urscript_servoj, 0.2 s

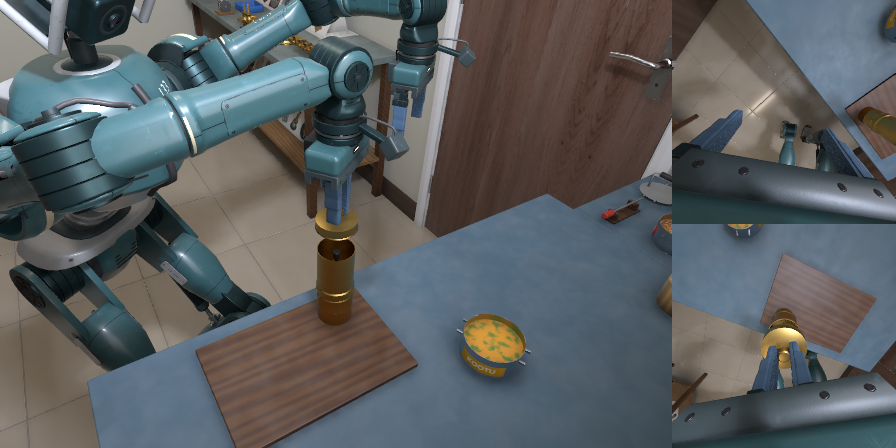R joints 117 12 -98 72 -65 96 -121, 496 -30 994, 1 -1 -100, 0 -100 1, 17. L joints 126 41 -112 79 115 -98 34, 508 268 1005, 0 0 -100, 0 -100 0, 110. Torso joints 252. Base. Camera 710 -527 1397, -31 72 -62, 91 41 2
servoj([2.0341, 0.2117, -1.7098, 1.2517, -1.1406, 1.6782, -2.1068]) # right
rq_move(217) # right
servoj([2.1917, 0.7212, -1.9491, 1.3785, 2.0068, -1.7099, 0.5995]) # left
rq_move(0) # left
set_torso([0.252])
set_base([0.000, 0.000, 0.0000])

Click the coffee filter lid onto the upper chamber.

servoj([2.0152, 0.2202, -1.7178, 1.2777, -1.1547, 1.6540, -2.0954]) # right
rq_move(255) # right
